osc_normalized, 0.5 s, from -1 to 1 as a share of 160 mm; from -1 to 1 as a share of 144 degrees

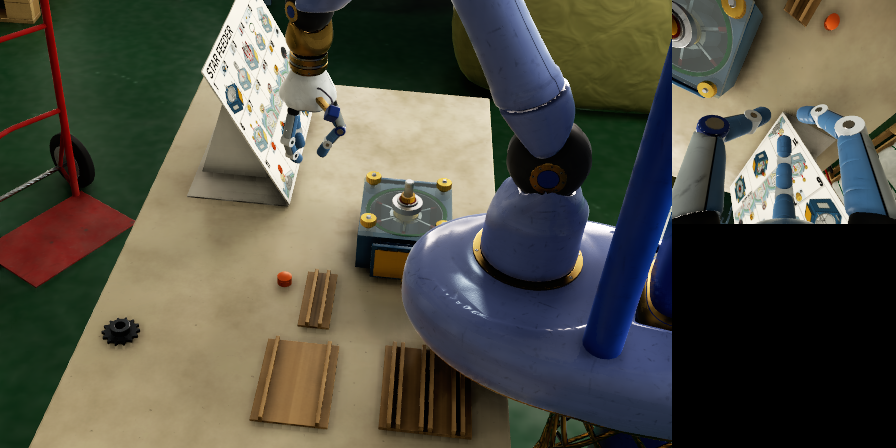R 450 -132 175, 0 0 -100, 97 24 0, 34, tips 0 -25 146, 22 12 147, -22 13 147. Base. Camera 52 1045 980, 22 -76 -61, -95 -31 4

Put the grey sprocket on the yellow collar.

[0.090, 0.173, -0.006, 0.000, 0.000, 0.000, 0.47, 0.000, -0.017, 0.006, 0.013, 0.006, 0.000, -0.009, 0.008, -0.001, 0.000, 0.000, 0.000]
